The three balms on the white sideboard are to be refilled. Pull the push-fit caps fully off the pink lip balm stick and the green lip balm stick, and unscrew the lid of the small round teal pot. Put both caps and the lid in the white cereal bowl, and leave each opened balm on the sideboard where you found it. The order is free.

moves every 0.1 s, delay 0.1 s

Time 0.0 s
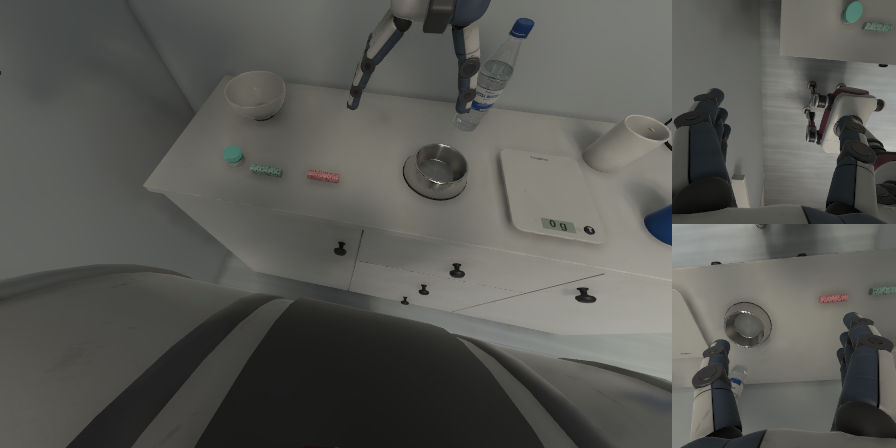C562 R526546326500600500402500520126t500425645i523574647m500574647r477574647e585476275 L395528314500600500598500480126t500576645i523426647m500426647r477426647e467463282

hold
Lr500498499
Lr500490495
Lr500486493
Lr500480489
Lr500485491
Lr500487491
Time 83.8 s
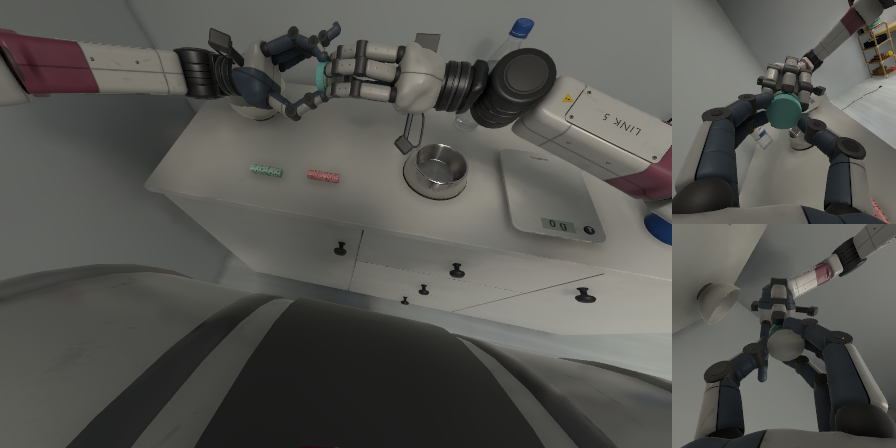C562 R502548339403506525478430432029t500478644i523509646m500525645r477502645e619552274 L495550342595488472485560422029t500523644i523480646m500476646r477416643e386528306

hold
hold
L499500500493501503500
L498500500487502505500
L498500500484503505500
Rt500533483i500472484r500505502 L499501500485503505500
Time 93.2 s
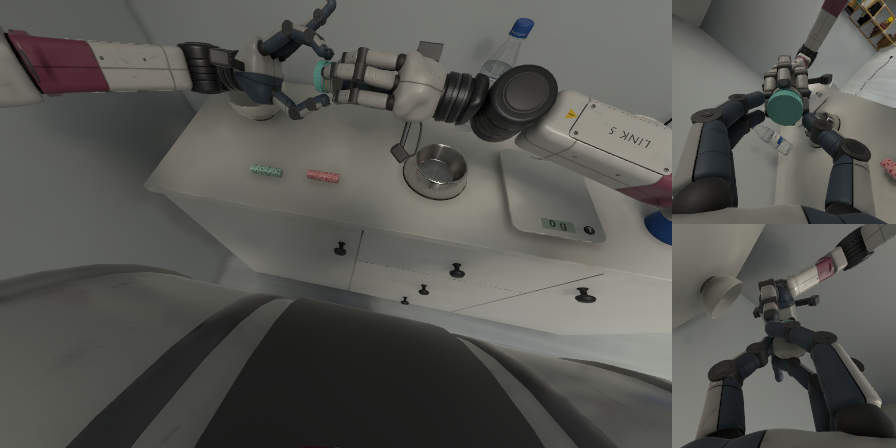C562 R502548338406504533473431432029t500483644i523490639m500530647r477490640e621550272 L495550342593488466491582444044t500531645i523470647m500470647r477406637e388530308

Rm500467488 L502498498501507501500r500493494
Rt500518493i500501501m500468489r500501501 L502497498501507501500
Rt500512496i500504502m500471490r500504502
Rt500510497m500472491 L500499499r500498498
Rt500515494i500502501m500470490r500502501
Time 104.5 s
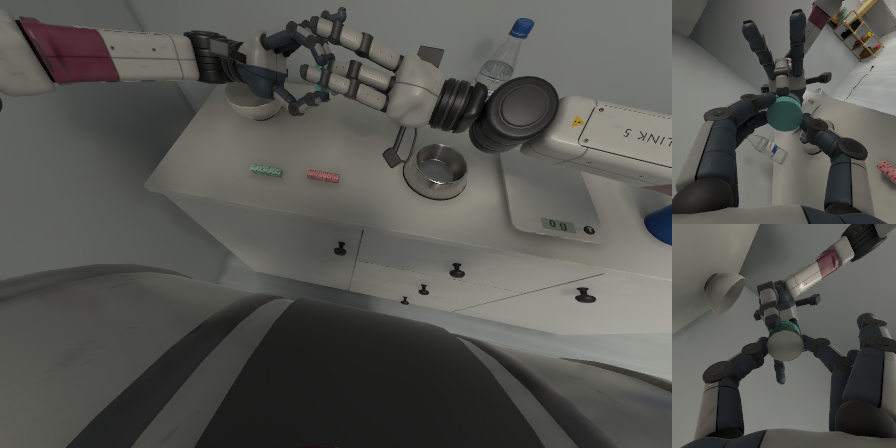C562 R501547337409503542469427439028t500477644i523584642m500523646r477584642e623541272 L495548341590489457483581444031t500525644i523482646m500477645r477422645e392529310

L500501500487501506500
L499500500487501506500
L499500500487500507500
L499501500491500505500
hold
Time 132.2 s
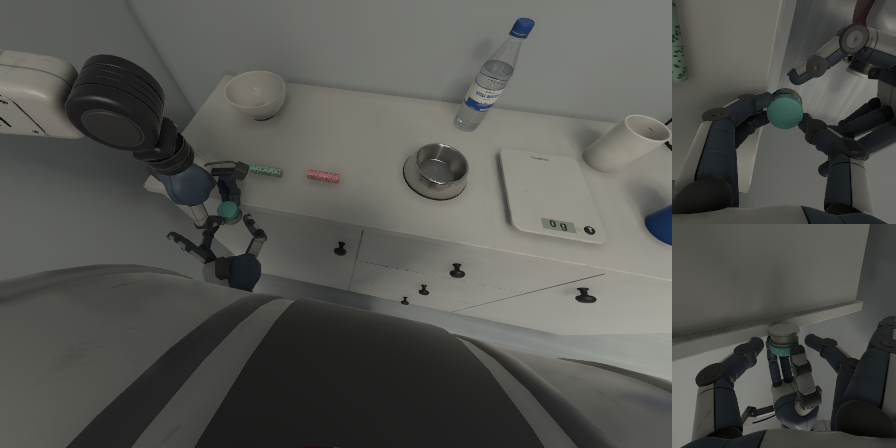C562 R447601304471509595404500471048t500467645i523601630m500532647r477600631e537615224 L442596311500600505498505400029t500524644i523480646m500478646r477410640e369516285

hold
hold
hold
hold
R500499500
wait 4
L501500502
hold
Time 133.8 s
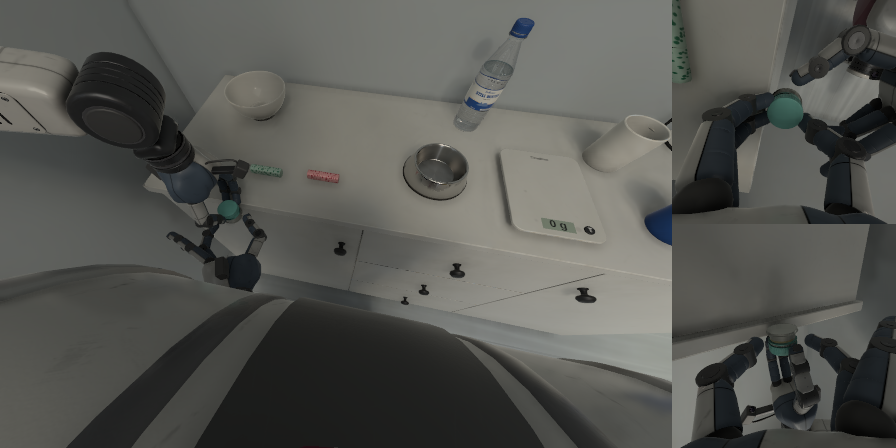C562 R447601304471509595404500471048t500467645i523601630m500532647r477600631e537615224 L443596311500600505498505400028t500524644i523480646m500478645r477412640e370515285

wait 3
R500500503t500502500i500501499m500498500r500502498 Lt500467484i500529487m500526490r500501500
R499500505t500505499i500500499m500492499r500501499 Lt500472488i500525489m500521492r500501501
R498500507t500502500i500501499m500498500r500502498 Lt500474490i500523491m500520493r500502501
R498501507t500506499i500501499m500493499r500502498 Lr500503502
R499501506t500500501m500501500r500504496 Lt500474489r500502501
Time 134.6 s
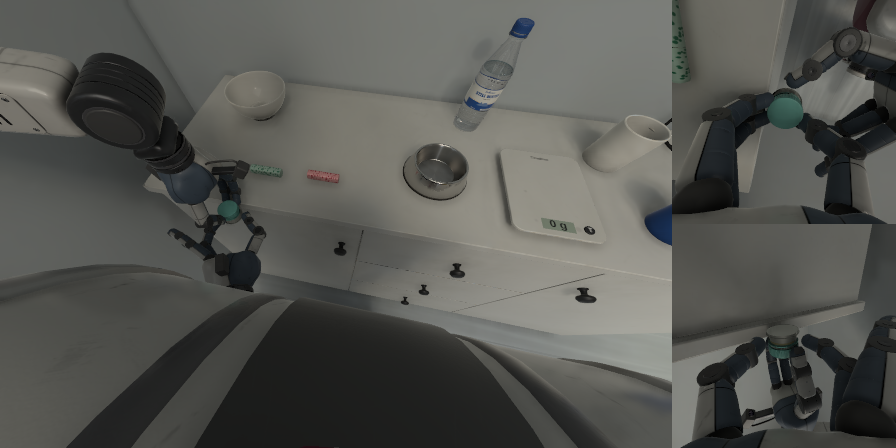C562 R446601306471509595404500471040t500469645i523599632m500528646r477599632e536615225 L443596311500600505498505400028t500524644i523480646m500478646r477413641e370515285

R499500504t500499500i500504496r500504496
Rt500498500
R500500501 Lt500473489r500501500
hold
Lr500502501
Rt500504500i500503497m500496500r500504497 Lr500504502
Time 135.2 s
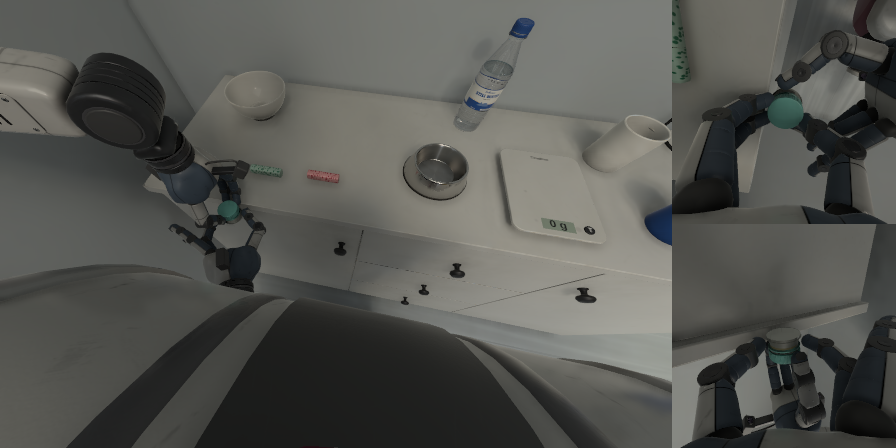C562 R446601308471509595404500471041t500469645i523600632m500528646r477599632e536615226 L443596311500600505498505400029t500525644i523480646m500478646r477416642e370515285

Rt500505500
Rm500496500
Rt500505500i500503497m500496500
Rt500505500m500496500 Lr500502501
Rt500502500m500501500
Rt500514495i500502498m500479492r500497502
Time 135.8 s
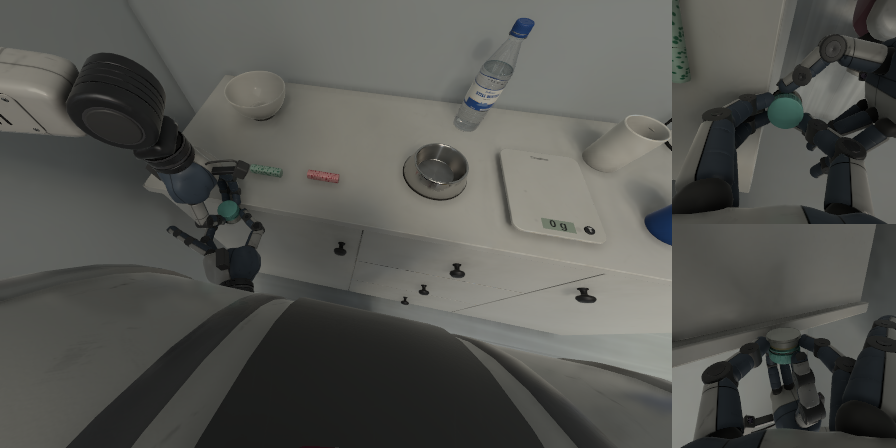C562 R446601308471509595404500471032t500475645i523599632m500524647r477603629e536615226 L443596311500600505498505400029t500525644i523481646m500478646r477420644e370515285

Rt500528488i500499500m500459478r500495505
Rt500537479i500496503m500448463r500494505
Ri500495504m500450465r500494505
R500500500t500537479i500496503m500450465r500494505 Lt500470486i500526489m500523491
Rm500450466r500493505 Lt500466484i500528487m500526490
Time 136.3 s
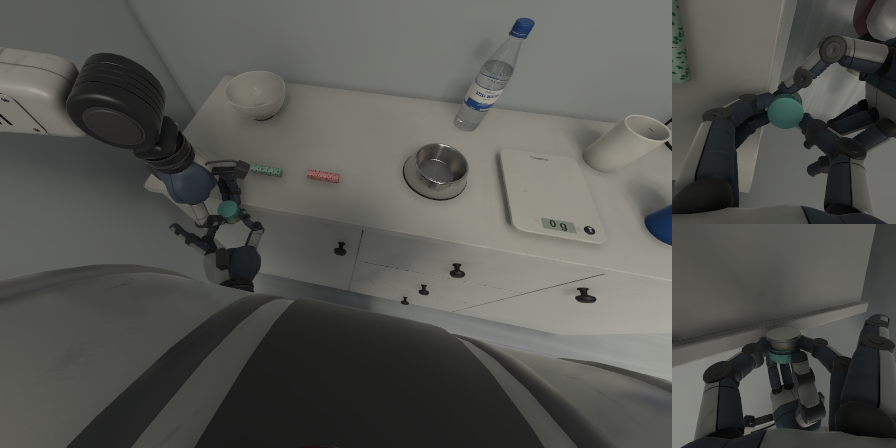C562 R446601308471509595404500471025t500477644i523592638m500520645r477597634e536615226 L443596311500600505498505400029t500525644i523481646m500478646r477421645e370515285

Ri500498501r500493505 Lt500463481i500531485m500528488
L500500500
R500500502i500498501r500495503 L500500500500498500500
R500500503i500496502 L500500499500496500500
R500500504i500495503r500497502 L500500499500496500500
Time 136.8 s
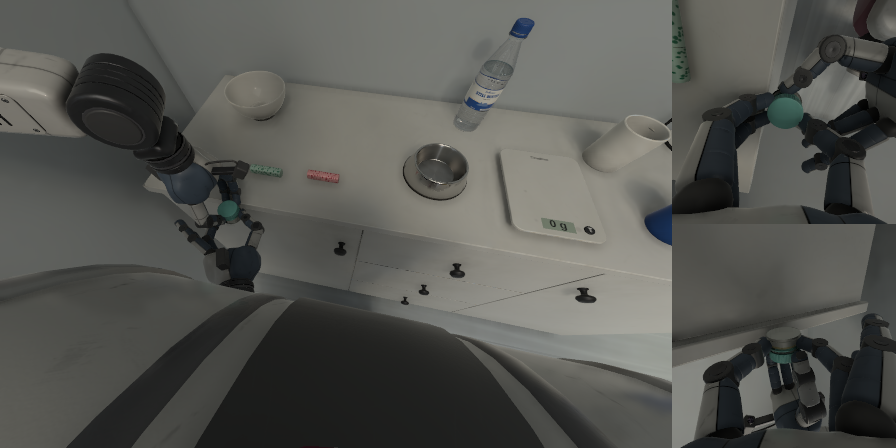C562 R446601308471509595404500470025t500477644i523589640m500520645r477588640e536615227 L443596311500600505498505400028t500524644i523481646m500478646r477421645e369515285

R500501505i500495503r500497502 L500501499500496500500
R500501507i500495502m500450466 L500501499500495500500
R501501508i500497501r500499500 L500501499499495500500
R501501508i500498501 L500501498499495500500
R501501508i500496502 L500501497499495500500
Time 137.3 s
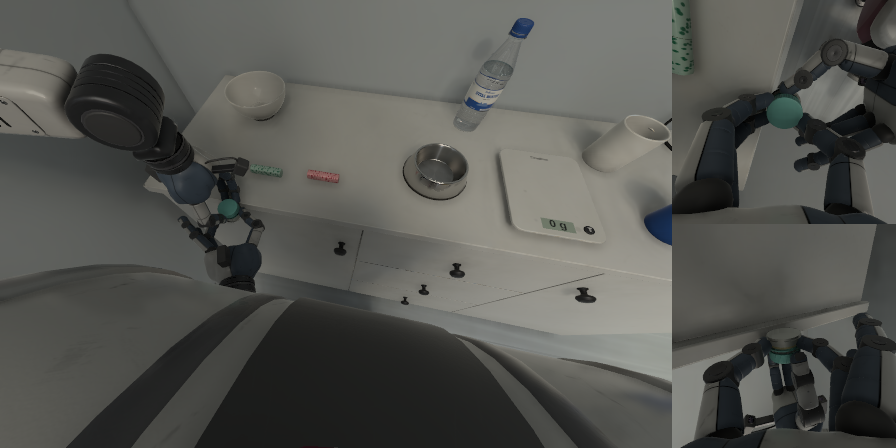C562 R446601309470508595405500470025t500477644i523581644m500521645r477584643e536615228 L443596312500600507505506400028t500523644i523480646m500478646r477421645e369515285

Rr500497501
Lt500465481m500530487
Rr500496502
Rr500496502
L500501498498498501500
R500501509 L500501498498496501500
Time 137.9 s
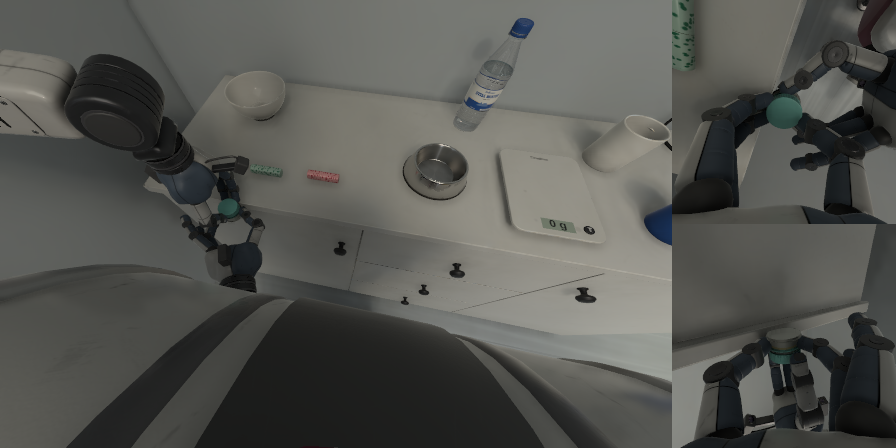C562 R446601309469509595405500469025t500477644i523578645m500521644r477580644e537615228 L443596312500600507509507401028t500523644i523480646m500477646r477421645e369516285

R500501511 L500501498499493500500
R500501512 L500501499499492500500
R500501513 L500500500498492500500
R500501515 L501500500498491500500
R500501515 L501500500499491500500
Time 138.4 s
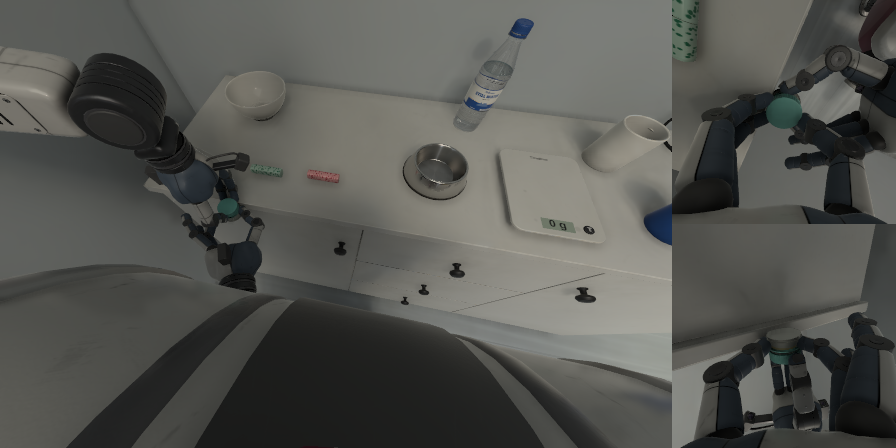C562 R446601310469509595405500469026t500477644i523578645m500521644r477578645e537615229 L442596312499600506517506402028t500523644i523480646m500477646r477421645e370515286

R501501515
hold
Rm500450469 L502501501
hold
L502501501500497499500
R501502515 L502501500500494499500
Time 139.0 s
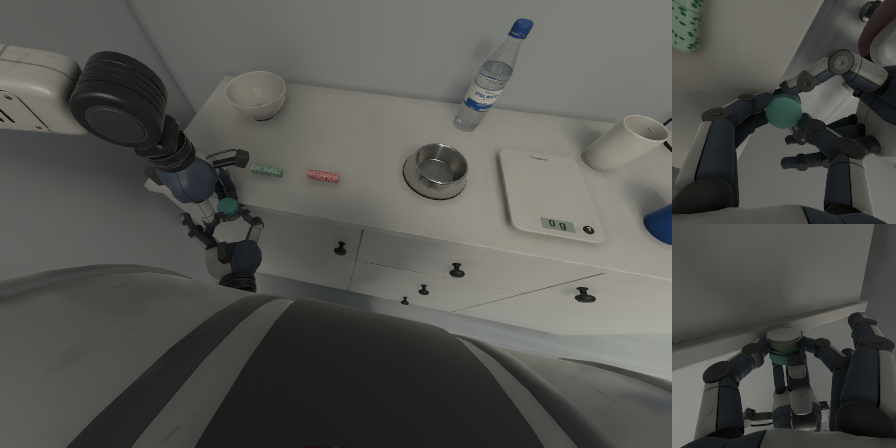C562 R445601310468509594405500468026t500477644i523578645m500521643r477578645e537615229 L442596312498600505523506403028t500523644i523479646m500477646r477421645e370515287

R501502516 L502501500500491500500
L502500501500489500500
R502503516 L501500501499489500500
L500500500499492499500t500467482i500532484m500533485
R502503516
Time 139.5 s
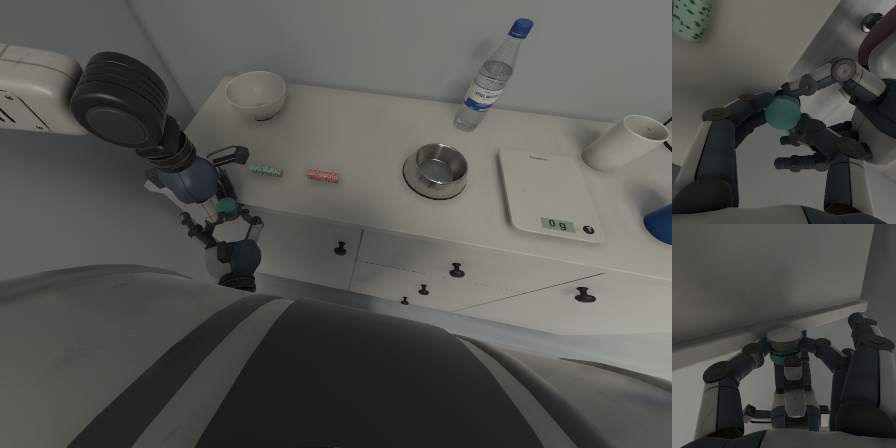C562 R445601310468508594405500468026t500478644i523578645m500522643r477578645e536615230 L442596312498600505535506406029t500522644i523480646m500475646r477421645e371514287

L501500500500497500500
hold
hold
R504503515 L501500500500496500500
L501500500500495500500
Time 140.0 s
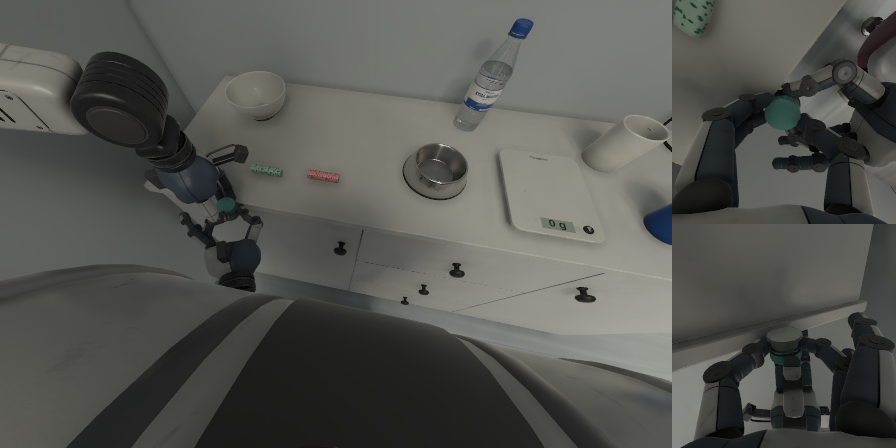C562 R445601311468508594405500468026t500478644i523578645m500522642r477578645e536615230 L442596312498600505537506407029t500522643i523480646m500475646r477421645e371514287

R505503515 L501500500499494499500
L500500500499494499500
R506503516 L500501500500494500500
R506503516 L500501500500494500500
R506503516
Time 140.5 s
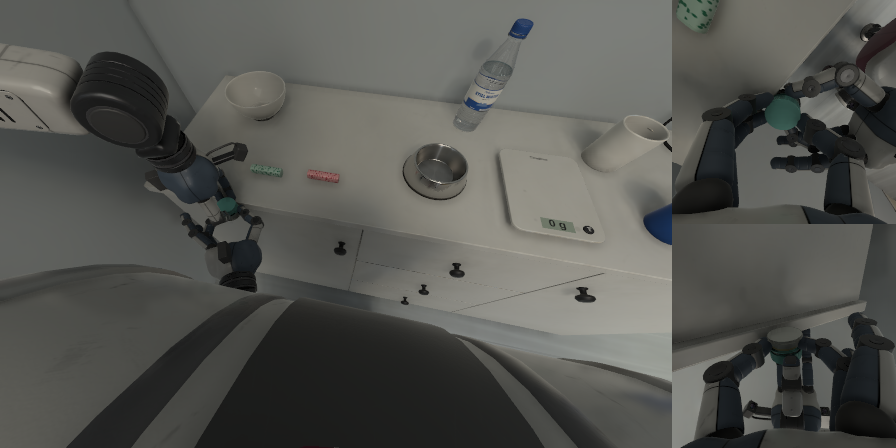C562 R445601310467508594406500467026t500479643i523578645m500522643r477578645e537615230 L442596312498600505542506410029t500522643i523480646m500475646r477421645e371514287

Rt500532482m500448468
hold
Lt500467484i500533484m500534485
hold
R503503514 L499500500499502500500
R502502511 L499500500499506500500
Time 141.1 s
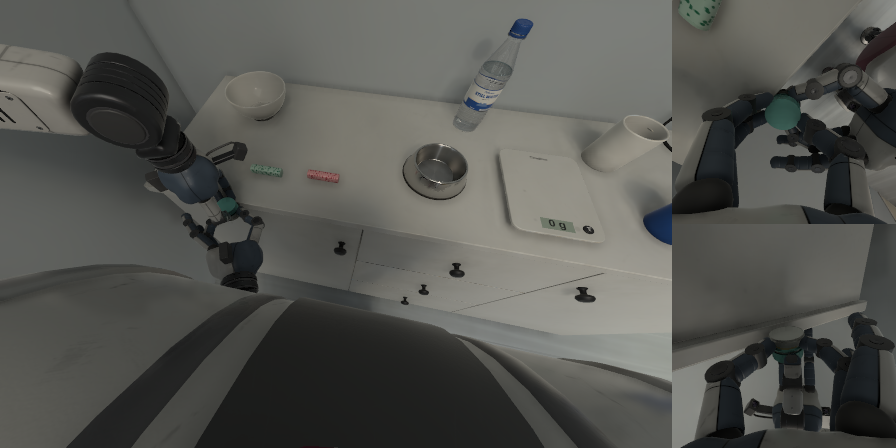C562 R446601310467508594405500467024t500482642i523578645m500524643r477578645e538615229 L442596312498600505544506410029t500522644i523480646m500475646r477421645e371514287

R501502508 L500500501500508500500
R501502506 L500501500500509500500
R500501504 L500500500500509500500
R499501502 L500500500499509500500
R500501502t500529483m500447465
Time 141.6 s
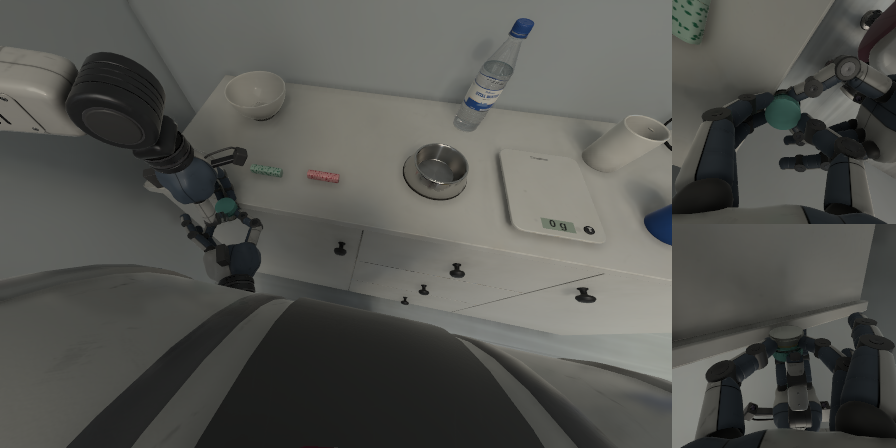C562 R446601309470508595405500470021t500484642i523578645m500523645r477578645e536615228 L442596312499600506529506404029t500523644i523480646m500475646r477421645e370515286

L501500500500502500500
hold
hold
R500501501t500515493m500469486
R500500500t500499500m500499500
R499500500t500498500m500502500
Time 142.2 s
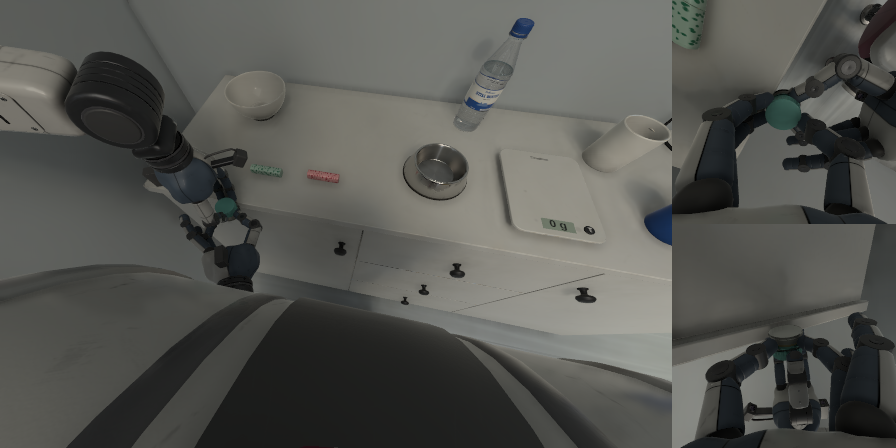C562 R445601308471508595404500470020t500484641i523578645m500522646r477578645e536614228 L442596312499600506525506403029t500523644i523480646m500476646r477421645e370515285

Rt500498500m500503500
R499502501t500497500m500503500
R499503501t500492501i500507496m500506500r500507496
Rt500488503i500514492m500506501r500514492
Rt500486503i500516491m500504500r500519489
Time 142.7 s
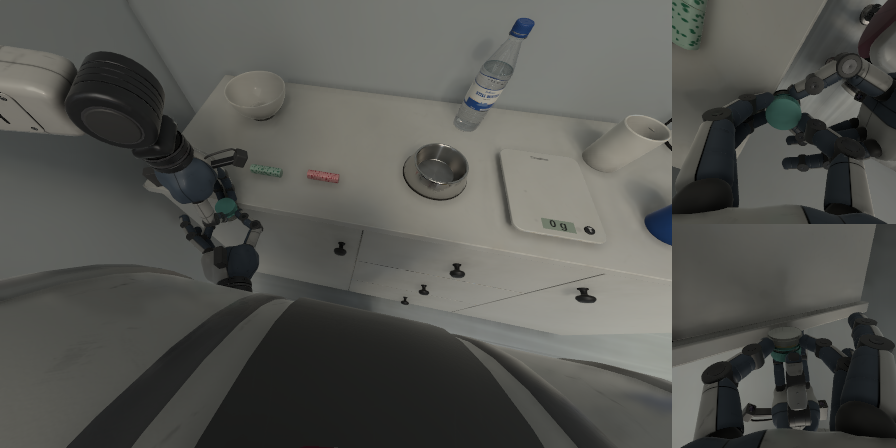C562 R445601308471509595404500471030t500479642i523579645m500526646r477579645e535614228 L442596312499600506525506403029t500523644i523480646m500476646r477421645e370515285

Rt500491502i500516490m500502500r500516490
Rt500497501i500512491r500511492
Rr500506495
R499501501i500504496 L500501500
R499502503i500502498r500502498
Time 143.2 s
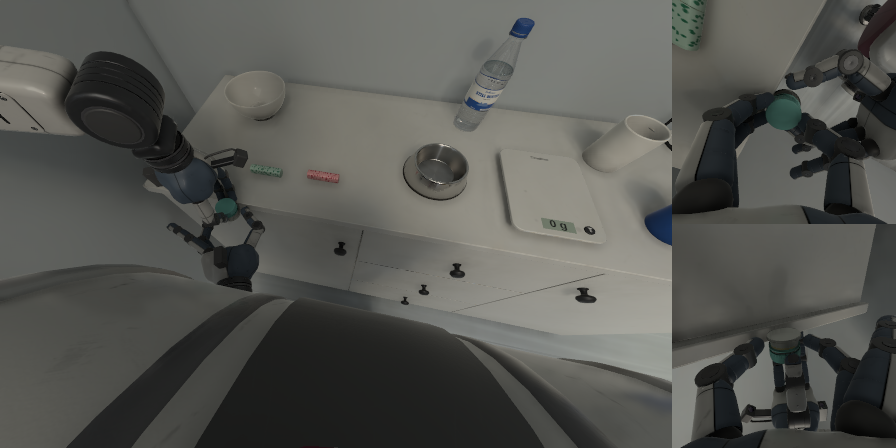C562 R445601308471509595404500471045t500468644i523600631m500530646r477600631e535614228 L442596312499600506525506403029t500523644i523480646m500476646r477421645e370514285

R499502503
R500501501i500501499
Rr500502498
Rt500503501m500497501r500502498 L500501500
Rt500504500m500496500
Rt500504500m500496500
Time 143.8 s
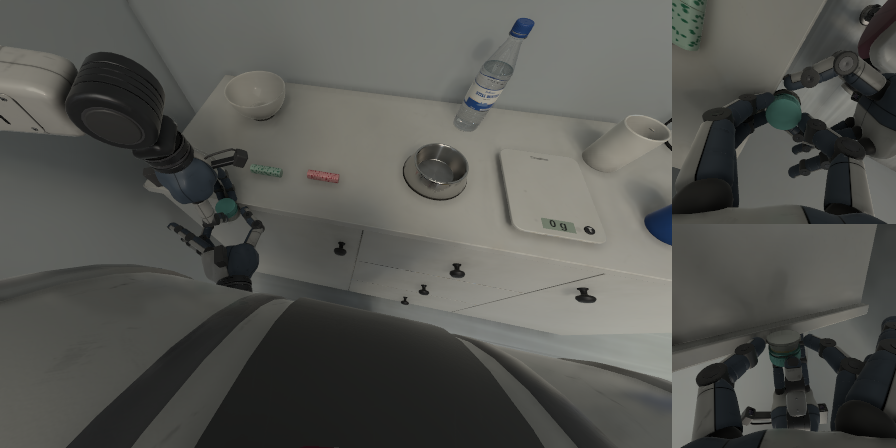C562 R445602309471509595404500471043t500469645i523602629m500530646r477600631e535614228 L442596312499600506525506403029t500523644i523480646m500476646r477421645e370515285

Rt500505500m500495500
Rt500505500m500495500
Rm500495500
Rt500507498i500499501m500489497
Rt500522492i500496503m500467486r500499500
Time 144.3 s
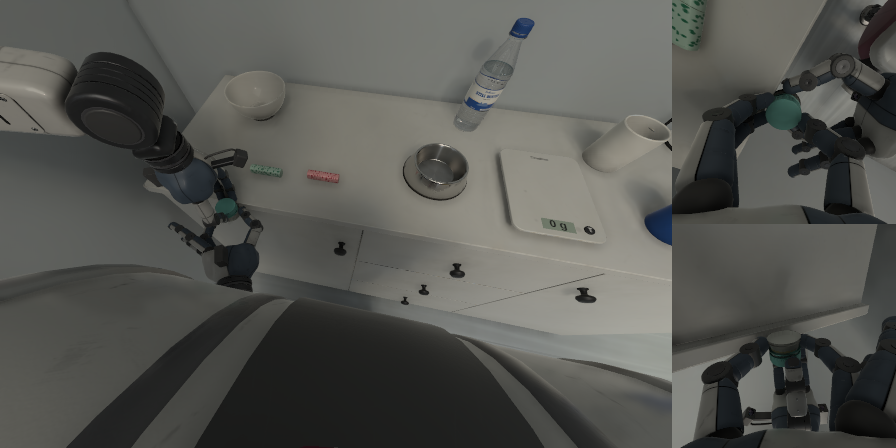C562 R445602309471509595404500471034t500474645i523602629m500525647r477600632e535614228 L442596312499600506525506403029t500523644i523481646m500476646r477421645e370515285

Rt500534482i500494505m500451469r500497503
Rt500537479i500494505m500449464r500495504
Rt500538479i500494505m500448463r500495504
Rt500535482i500493505m500451467r500495504 Lt500466482i500531485m500533484
Rt500531485i500493504m500453469r500495503
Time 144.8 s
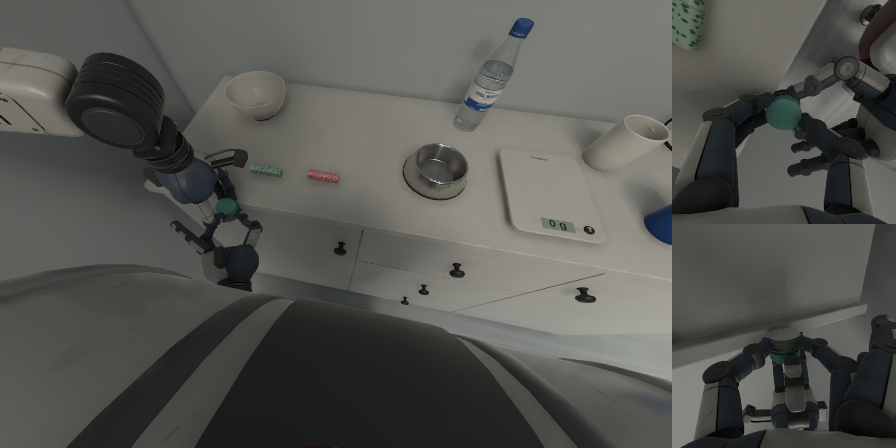C562 R445602309471509595404500471022t500480642i523595635m500520645r477594637e535614228 L442596312499600506525506403029t500523644i523481646m500476646r477421645e370515286

Ri500493504m500452468
Rt500530485i500493504r500498501
Rt500523490i500496502m500461478r500498501
R500501502t500508497i500501500m500485495r500500501e498500497
R500501501t500499500i500504498m500501500r500501500
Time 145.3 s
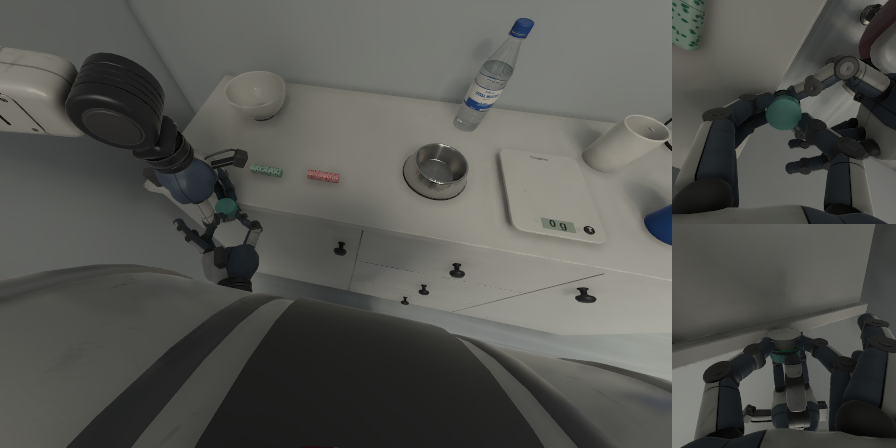C562 R445602308471508595404500471023t500480642i523585641m500521645r477588640e535614228 L442596312499600506525506403029t500523644i523481646m500476646r477421645e370515285

Rt500498500m500502500
Rt500497500m500503500
R500501501t500497500m500503500
Rt500489502i500507495m500509501r500504497
R499501501t500487502i500510493m500509501 L500500499
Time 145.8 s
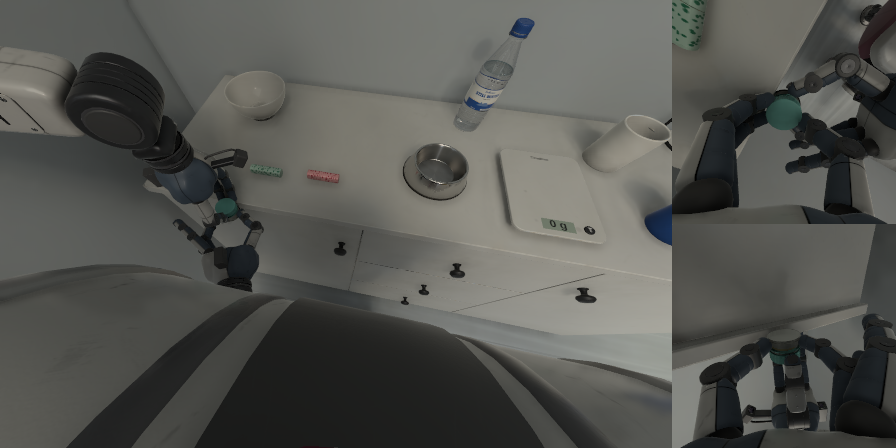C562 R445602308471509595404500471031t500476642i523589639m500525646r477590639e535614227 L442596312499600506525506403029t500524644i523481646m500477646r477421645e370515285

R498500502t500488502i500510493r500510492 L500498498
R498500502t500495501i500507494m500503500r500510492 L499497497
R498500502i500504496 L499496497
Rt500499501r500507494
Rr500504497
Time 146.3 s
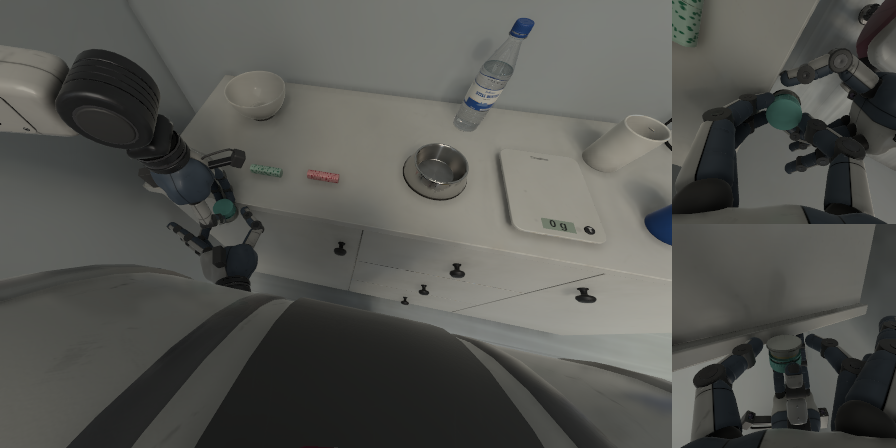C562 R444602309471509595404500471049t500466644i523600631m500533646r477599633e534614227 L442594310499600506525506403029t500524644i523481646m500477646r477421645e369515284

hold
hold
R500501501t500498501
R500500500t500503500i500501500m500496500
Rt500505500m500495500
hold
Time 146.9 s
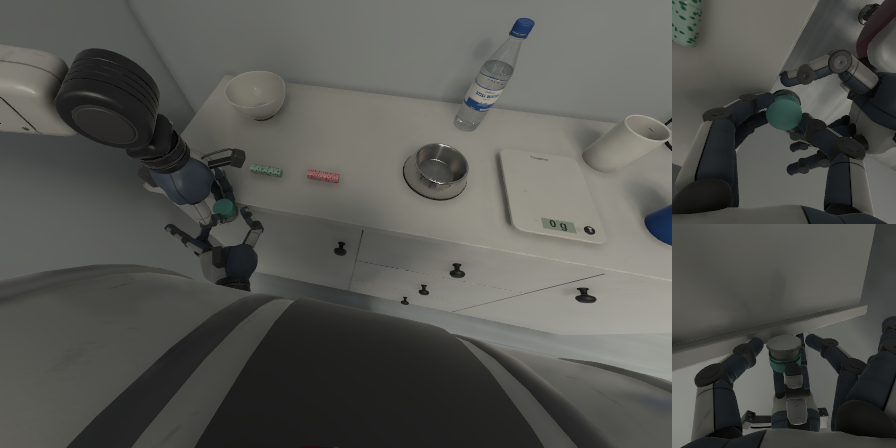C562 R444602309471509595404500471048t500466645i523603629m500532646r477602629e534614227 L442594310499600505525506403029t500524644i523481646m500477646r477421645e369515284

Rt500505500m500495500
Rt500505500m500495500
Rt500505500m500495500
Rt500505500m500495500
Rt500506499m500491498
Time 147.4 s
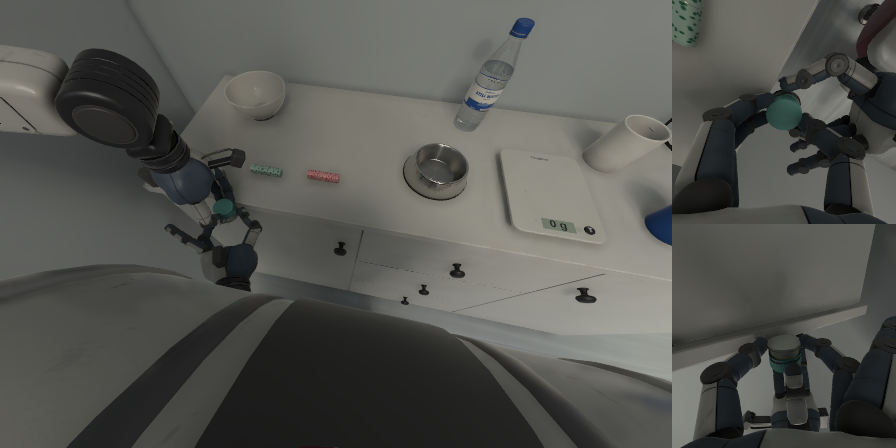C562 R444602309471509595404500471035t500473645i523603629m500525647r477602629e534614227 L442594310499600505525506403029t500524644i523481646m500477646r477421645e369515284

Rt500518494i500497503m500472489r500496504
Rt500530486i500494505m500457476r500494505
Rt500532485i500492506m500456474r500494505
Ri500494505m500464478r500494505
Rt500528485i500494505m500475484r500494505 Lt500464482i500529486
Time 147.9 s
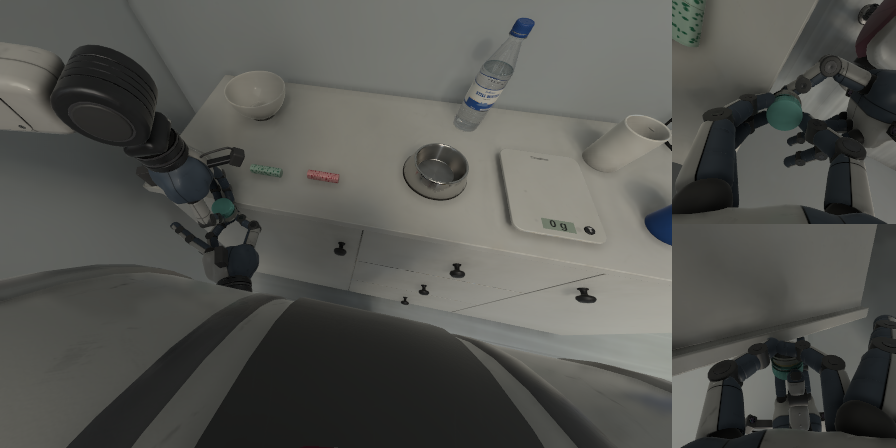C562 R445603309471509595404501471000t500486641i523597634m500499636r477597634e534614227 L442594310499600505525505403029t500524644i523481646m500477645r477421645e369514284

Rt500530483i500493505m500472481r500493505
R498496498i500494504m500472480
R498497498t500530482i500497502m500471478
R498500499t500520489i500503498m500483489r500503498
R498502499t500498499i500509493m500510504r500509493
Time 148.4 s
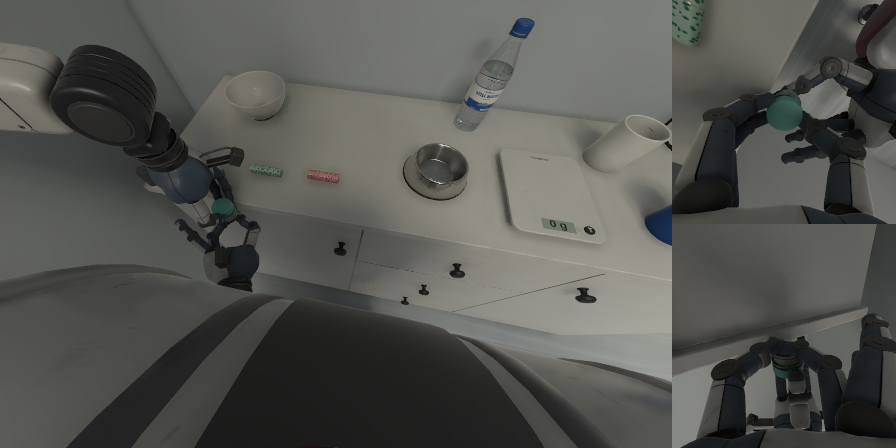C562 R445603309471509595404500471000t500487643i523589640m500498638r477589640e535614227 L441594310499600505525505403029t500524644i523481645m500477645r477421645e369515284

R499502499t500481502i500509493m500531508r500509493
Rt500480502i500509493m500533508r500508493
Rt500480502i500507494m500529505r500507494
Rt500489501
Rt500495500m500505500
